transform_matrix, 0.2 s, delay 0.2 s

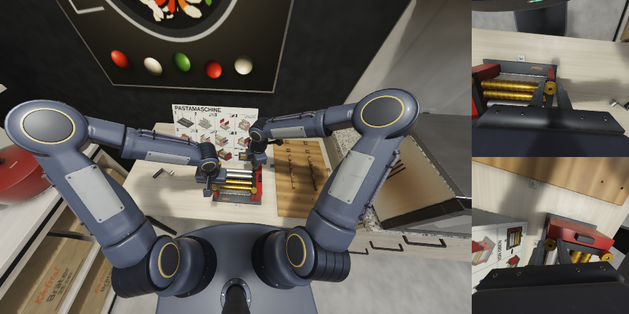R 430 -114 977, -1 1 -100, -98 -20 0, 25. L 329 69 977, 0 0 -100, 14 99 0, 23. Base. Head -3 55. Camera 45 -5 1596, 57 -3 -82, -6 -100 0
right matrix: 0.201 -0.980 -0.006 0.430 -0.980 -0.201 0.006 -0.114 -0.007 0.004 -1.000 0.977; gripper: 0.025
left matrix: -0.990 0.141 0.000 0.329 0.141 0.990 0.000 0.069 0.000 0.000 -1.000 0.977; gripper: 0.023
base: 0.000 0.000 0.000
head: -0.060 0.959

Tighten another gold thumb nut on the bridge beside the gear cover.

right matrix: 0.005 -1.000 -0.006 0.430 -1.000 -0.005 0.006 -0.115 -0.006 0.006 -1.000 0.977; gripper: 0.035
left matrix: -0.945 0.328 -0.002 0.329 0.328 0.945 0.002 0.071 0.002 0.001 -1.000 0.976; gripper: 0.035
head: -0.058 0.958
